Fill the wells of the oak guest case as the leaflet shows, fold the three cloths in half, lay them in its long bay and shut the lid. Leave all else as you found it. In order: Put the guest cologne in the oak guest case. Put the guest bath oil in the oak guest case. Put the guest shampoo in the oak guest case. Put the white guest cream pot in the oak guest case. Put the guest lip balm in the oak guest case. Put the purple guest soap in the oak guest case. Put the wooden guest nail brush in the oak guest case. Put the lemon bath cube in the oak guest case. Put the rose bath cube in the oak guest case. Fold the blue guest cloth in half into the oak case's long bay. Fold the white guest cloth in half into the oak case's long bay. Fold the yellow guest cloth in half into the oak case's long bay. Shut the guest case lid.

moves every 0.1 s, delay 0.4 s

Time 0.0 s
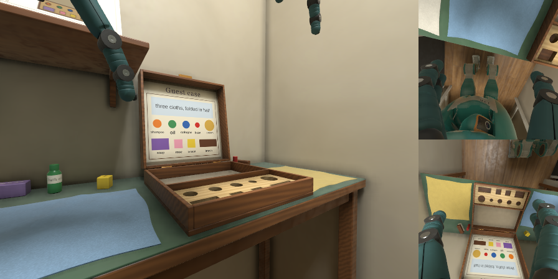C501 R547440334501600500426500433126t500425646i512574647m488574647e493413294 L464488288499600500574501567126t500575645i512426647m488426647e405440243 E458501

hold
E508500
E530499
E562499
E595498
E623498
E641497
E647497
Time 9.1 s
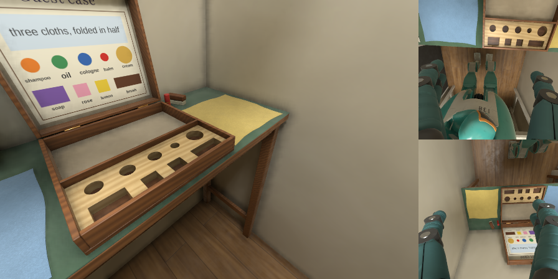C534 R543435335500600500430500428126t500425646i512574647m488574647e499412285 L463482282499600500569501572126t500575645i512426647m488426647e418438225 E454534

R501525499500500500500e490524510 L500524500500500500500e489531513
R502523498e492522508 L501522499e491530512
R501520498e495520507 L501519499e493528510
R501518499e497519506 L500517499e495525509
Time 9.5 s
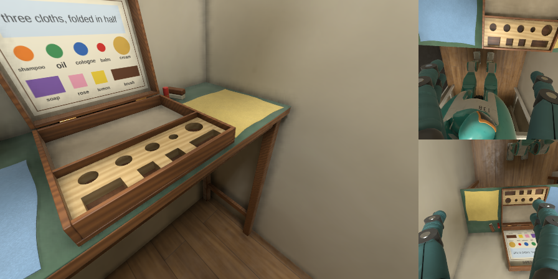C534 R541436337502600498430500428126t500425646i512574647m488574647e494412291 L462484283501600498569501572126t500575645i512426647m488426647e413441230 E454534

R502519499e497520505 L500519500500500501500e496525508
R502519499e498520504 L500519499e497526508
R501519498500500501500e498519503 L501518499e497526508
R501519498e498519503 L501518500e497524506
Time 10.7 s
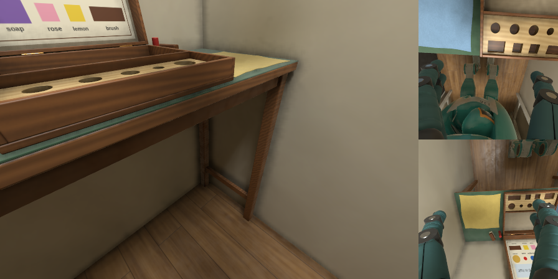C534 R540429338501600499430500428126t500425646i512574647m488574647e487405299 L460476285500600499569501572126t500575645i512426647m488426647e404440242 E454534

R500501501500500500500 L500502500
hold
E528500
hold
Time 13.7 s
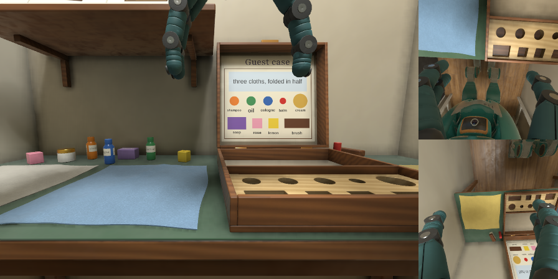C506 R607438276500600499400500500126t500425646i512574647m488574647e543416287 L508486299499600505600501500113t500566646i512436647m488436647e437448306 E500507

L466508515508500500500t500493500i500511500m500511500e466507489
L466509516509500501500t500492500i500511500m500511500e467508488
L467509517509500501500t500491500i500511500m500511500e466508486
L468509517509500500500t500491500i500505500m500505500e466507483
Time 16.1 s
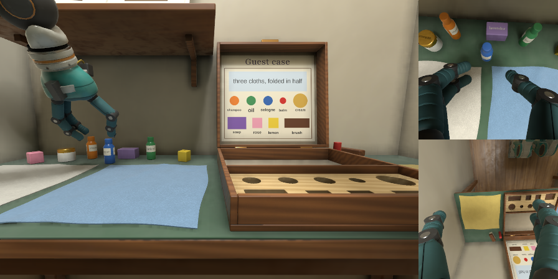C506 R607438276500600499400500500126t500425646i512574647m488574647e543416287 L435509350500583556600501500052t500535645i512466646m488466646e376459272 E500507

L500500500
L498500500 B500498500
L494500500 B500495500
L492500500 B500492500
L490499500 B500489500
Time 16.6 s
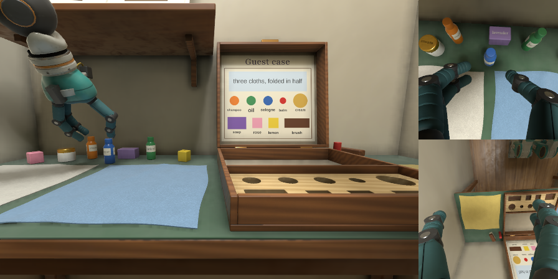C506 R607438276500600499400500500126t500425646i512574647m488574647e543416287 L434509352500582557600501500052t500535645i512466646m488466646e375460272 E500507

L488499500 B500487500
L487500500 B500486500
L485500500 B500486500
L485500500 B500486501
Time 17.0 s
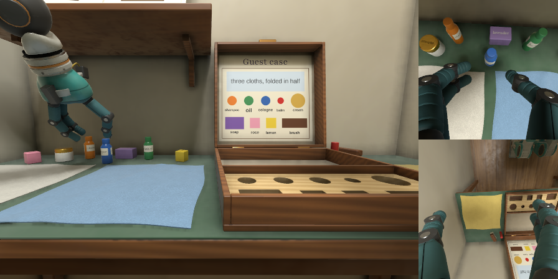C506 R607438276500600499400500500126t500425646i512574647m488574647e542416287 L431510352500582557600501500052t500535645i512466646m488466646e374459270 E500507

L485500500 B500486501
L487500500 B500486500
L489500500 B500488500
L490501500 B500490500
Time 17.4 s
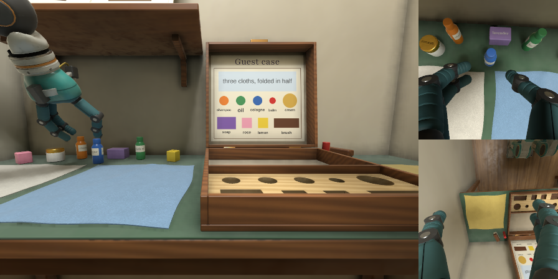C506 R607438276500600499400500500126t500425646i512574647m488574647e543416287 L424509352500582557600501500052t500535645i512466646m488466646e372458265 E500507

L492501500 B500493500
L495500500 B500495500
L497500500
L499500500
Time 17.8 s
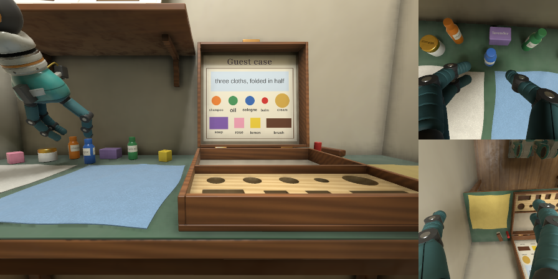C506 R607438276500600499400500500126t500425646i512574647m488574647e542416287 L420509352499582557600501500052t500535645i512466646m488466646e370457263 E500507

hold
hold
hold
hold
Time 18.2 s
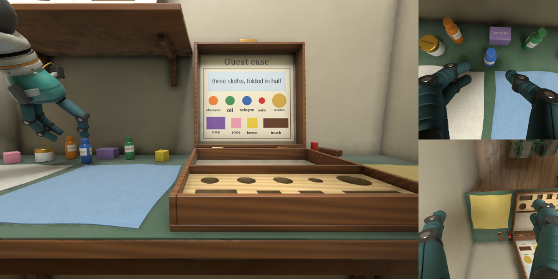C506 R607438276500600499400500500126t500425646i512574647m488574647e543416287 L418509352500582557600501500052t500535645i512466646m488466646e370457261 E500507

L500503503t500499500i500501500m500501500
L501506506t500492499i500506499m500506499
L501509509t500497500i500503500m500503500
L501511510t500492499i500506499m500506499
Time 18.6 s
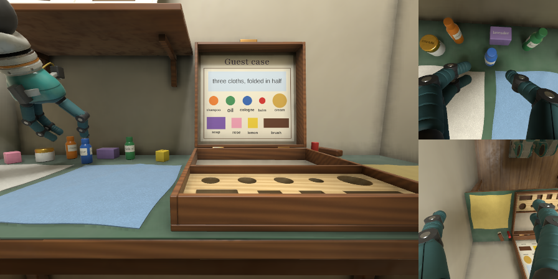C506 R607438276500600499400500500126t500425646i512574647m488574647e543416287 L418509352500582557600501500052t500535645i512466646m488466646e370457261 E500507

L502513511t500484496i500512498m500512498
L502513512t500501501i500500501m500500501
L502511512
L501509510
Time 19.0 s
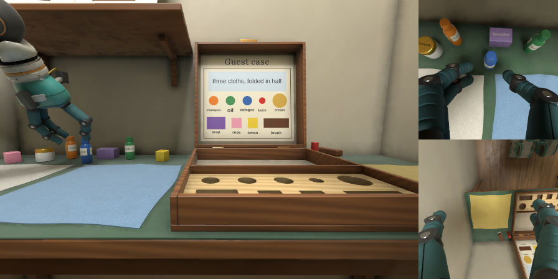C506 R607438276500600499400500500126t500425646i512574647m488574647e543416287 L418513355500582557600501500043t500530645i512470646m488470646e371459264 E500507

L501508508i500497500m500497500
L501507506500500499500
L501504503
hold
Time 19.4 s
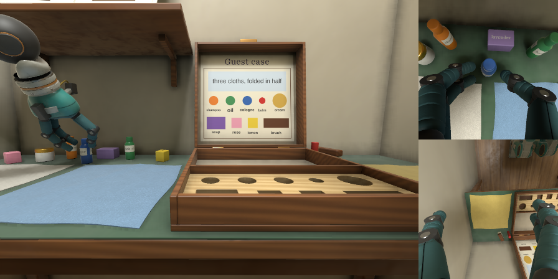C506 R607438276500600499400500500126t500425646i512574647m488574647e543416287 L419518360500582557600501500039t500529645i512472647m488472647e372462268 E500507

L500500500
hold
Lt500495500i500504500m500504500
L500500501t500494500i500505500m500505500
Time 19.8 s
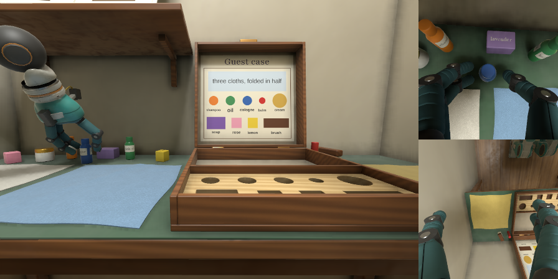C506 R607438276500600499400500500126t500425646i512574647m488574647e543416287 L419520362500582557600500500043t500531646i512470647m488470647e373463270 E500507

L500501501t500494500i500505500m500505500
Lt500494499i500505500m500505500
Lt500494500i500505500m500505500
Lt500494500i500505500m500505500
Lt500495500i500505500m500505500
Lt500495500i500505500m500505500
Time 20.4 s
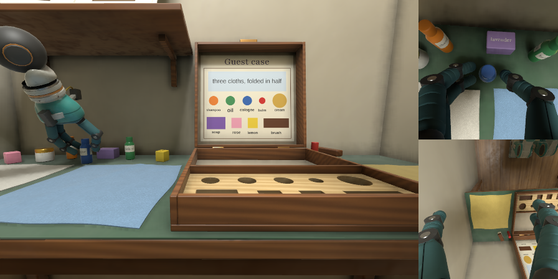C506 R607438276500600499400500500126t500425646i512574647m488574647e543416287 L419520362500582557600500500034t500526646i512474646m488474646e374464270 E500507

Lt500499500i500505500m500505500
Lt500497499i500501500m500501500
Lt500492497i500505498m500504498
Lt500487495i500508497m500507497
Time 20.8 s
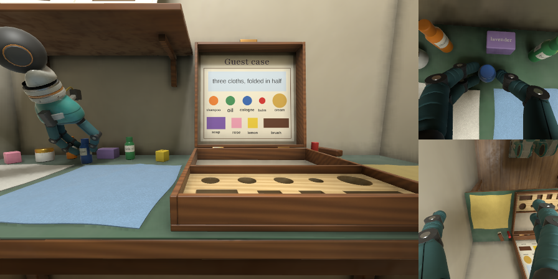C506 R607438276500600499400500500126t500425646i512574647m488574647e543416287 L419520362500582557600500500022t500519646i512480647m488480647e374464270 E500507

Lt500486494i500510496m500509496
Lm500510497
Lt500487495i500510496
L500498500
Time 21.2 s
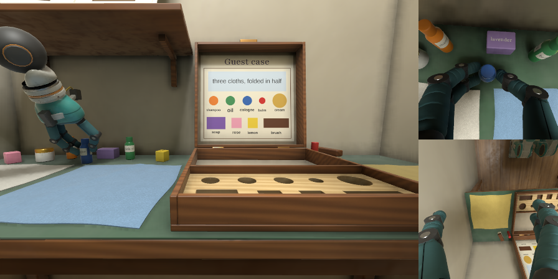C506 R607438276500600499400500500126t500425646i512574647m488574647e543416287 L419520362500582557600500500020t500518646i512481647m488481647e373464270 E500507

L500492498
L500485495501500500500
L504481488
L509480481
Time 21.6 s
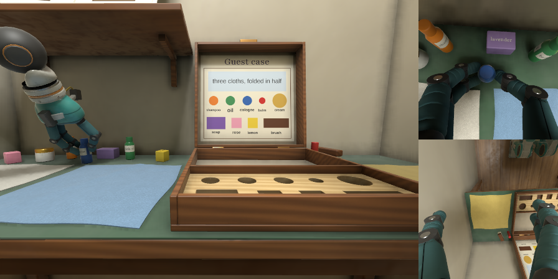C506 R607438276500600499400500500126t500425646i512574647m488574647e543416287 L419520362500582557600500500018t500517645i512481646m488482646e374464270 E500507

L516481475
L522485472
L526490472500503501500
L528494474499505501500
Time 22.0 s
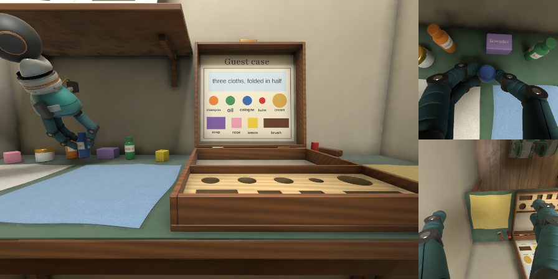C506 R607438276500600499400500500126t500425646i512574647m488574647e543416287 L420515360500582558600500500018t500517645i512481646m488482646e373461268 E500507

L531495476499506500500
L534496478500507500500e504498508
L534497480500507500500e506498511
L535498481500507500500e510500516
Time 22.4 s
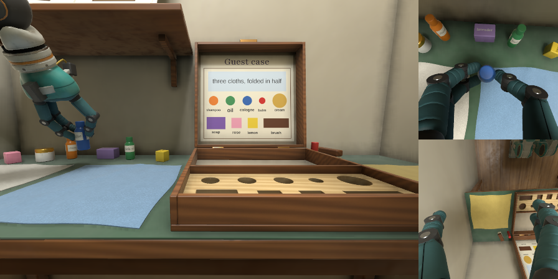C506 R607438276500600499400500500126t500425646i512574647m488574647e543416287 L429508348501581558600500498018t500517645i512481646m488482646e372458265 E500507

L536498482499506500500
L536498483499506500500
L536499485500506500500
L537498485500506499500
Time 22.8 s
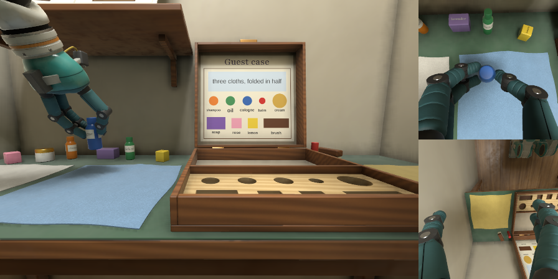C506 R607438276500600499400500500126t500425646i512574647m488574647e543416287 L443506338506581558599501489018t500517645i512481646m488482646e374458268 E500507

L537498486500506499500
L538499486500506500500
L538500487500506500500e529500528
L538500487499506500500
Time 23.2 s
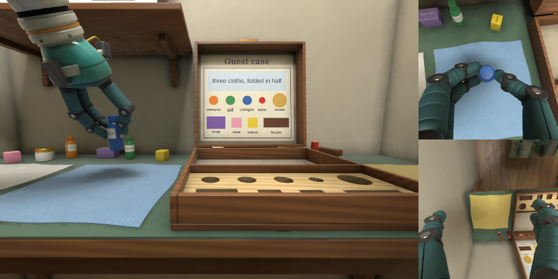C506 R607438276500600499400500500126t500425646i512574647m488574647e543415287 L461505330512582557598501478018t500517645i512481646m488482646e382459281 E500507

L538500488500506500500
L538500488500506500500
L538500488500506500500
L538501488500505500500
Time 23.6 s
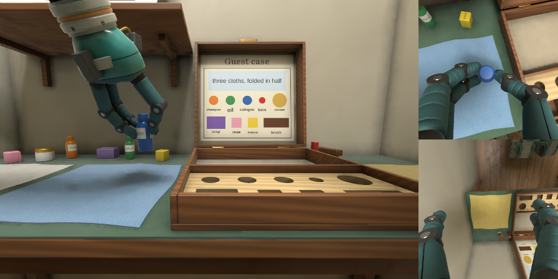C506 R607438276500600499400500500126t500425646i512574647m488574647e543415287 L475505324517582555596500471018t500517645i512481646m488482646e391460290 E500507

L538502489500505500500
L538502490500505500500
L539503490500505499500e538500512
L539503491500505499500e538498509
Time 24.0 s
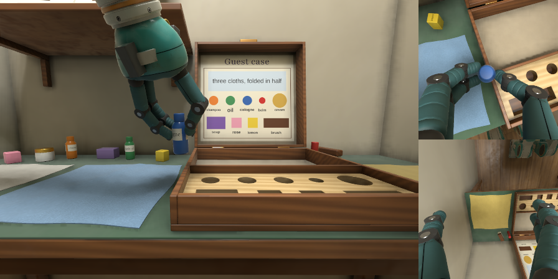C506 R607438276500600499400500500126t500425646i512574647m488574647e543416287 L492505319521582554593501462018t500517645i512481646m488482646e406461300 E500507

L537504493500505500500
L535505496500504500500
L530509498499503500500
L525510499500502499500
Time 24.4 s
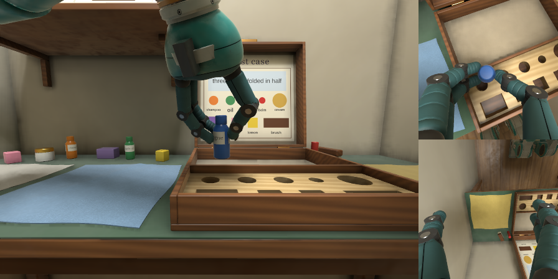C506 R607437276500600499400500500126t500425646i512574647m488574647e543415287 L509505314525582552590501456018t500517645i512481646m488482646e423462307 E500507

L518512500
L512512500
L506507500
hold
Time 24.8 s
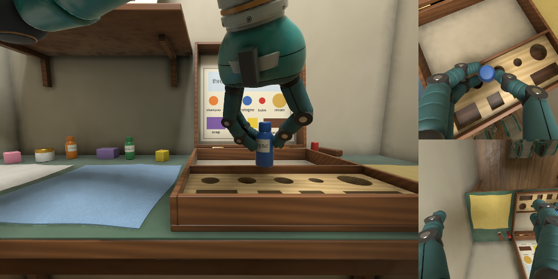C506 R607438276500600499400500500126t500425646i512574647m488574647e543416287 L524509312528582550587501450018t500517645i512481646m488482646e438463309 E500507

hold
hold
hold
hold
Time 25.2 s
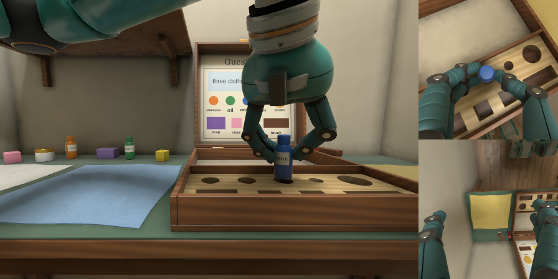C506 R607438276500600499400500500126t500425646i512574647m488574647e543416287 L530513312529582550587500450018t500517645i512481646m488482646e443466310 E500507

L501500500500500502500
L501500499501500503500
L501502499
L500503499
L500504500
L500504500
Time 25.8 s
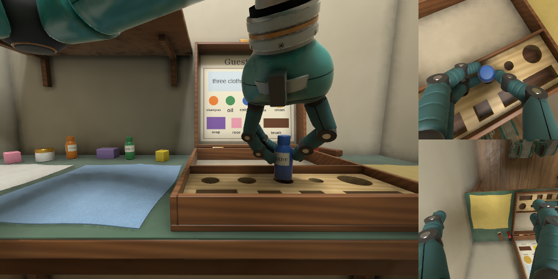C506 R607438276500600499400500500126t500425646i512574647m488574647e543416287 L530513312528582550586501450018t500517645i512481646m488482646e444466310 E500507

L500505500
L500500500
hold
hold
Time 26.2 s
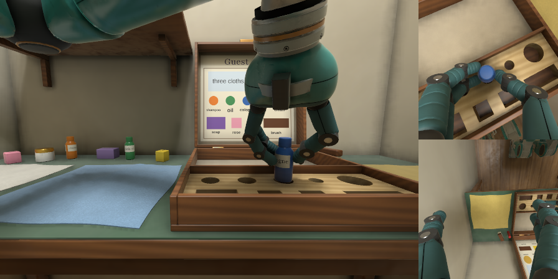C506 R607438276500600499400500500126t500425646i512574647m488574647e543416287 L530514312527582551586503450018t500517645i512481646m488482646e445466310 E500507

hold
hold
hold
hold
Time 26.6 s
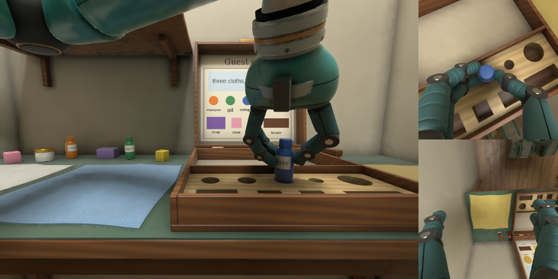C506 R607438276500600499400500500126t500425646i512574647m488574647e543416287 L530514312527582551586503450018t500517645i512481646m488482646e445466310 E500507

L500499501499500500500
L500500501498500500500
L500502500
L500503500
L500504500
L500503500
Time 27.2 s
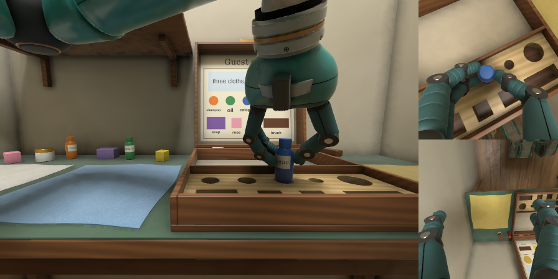C506 R607438276500600499400500500126t500425646i512574647m488574647e543416287 L530514312527583550586502450018t500517645i512481646m488482646e445466310 E500507

L500503500
L500503500t500488496i500511497m500511496
L500504500
L500504500
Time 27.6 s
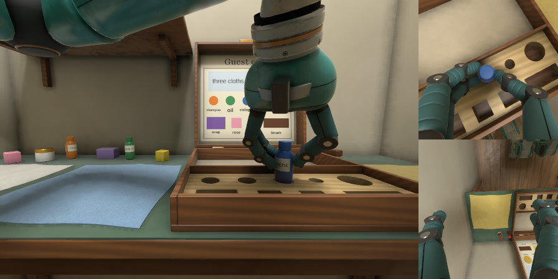C506 R607438276500600499400500500126t500425646i512574647m488574647e543416287 L530515312527583549586502450018t500517645i512481646m488482646e445467310 E500507

L500503500
L500503500
L500503500
L500504500
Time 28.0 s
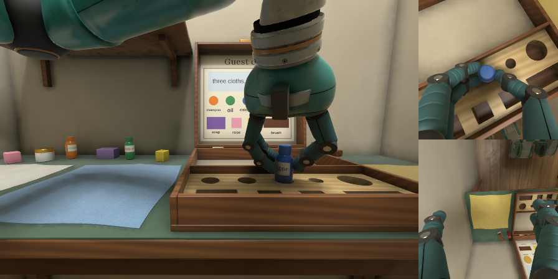C506 R607438276500600499400500500126t500425646i512574647m488574647e543416287 L530517312527583549586502450018t500517645i512482646m488482646e445468310 E500507

L500504500
L500500500
hold
hold
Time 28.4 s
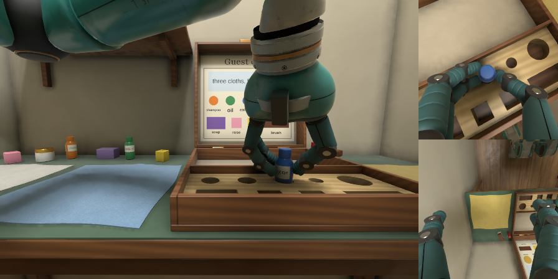C506 R607438276500600499400500500126t500425646i512574647m488574647e543416287 L530518312527583549586502450018t500517646i512482646m488482646e445469310 E500507

hold
hold
hold
Lt500489496i500509497m500509497
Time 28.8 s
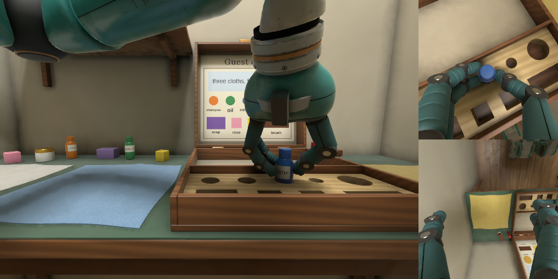C506 R607438276500600499400500500126t500425646i512574647m488574647e543416287 L530518312527583549586502450018t500517646i512482646m488483646e445469310 E500507

Lt500495498i500504499m500504499
Lt500501500i500499500m500499500
Lt500502500i500498500m500498500
Lt500503500i500497500m500497500
Lt500504500i500496500m500496500
Lt500510500i500491500m500491500
Lt500510500m500491500
Li500494500
hold
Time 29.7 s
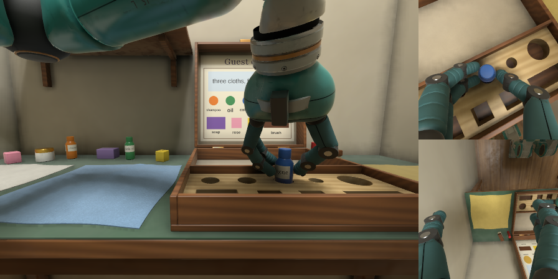C506 R607438276500600499400500500126t500425646i512574647m488574647e543416287 L530518312527583549586502450025t500521646i512478647m488479646e445469310 E500507

hold
hold
L500492498
L499483497
